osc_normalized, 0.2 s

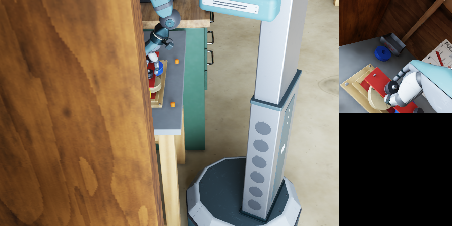R 362 179 953, -7 -4 -100, 88 47 -7, 28, tips 14 17 124, 15 76 125, 6 43 74. Base. Camera -409 1299 1847, 40 -66 -63, -87 -48 -6

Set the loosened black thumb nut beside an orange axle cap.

[-0.001, -0.003, 0.008, 0.025, -0.040, 0.000, 0.43, 0.000, 0.000, 0.000, 0.000, 0.000, 0.000, 0.000, 0.000, 0.000, 0.000, 0.000, 0.000]
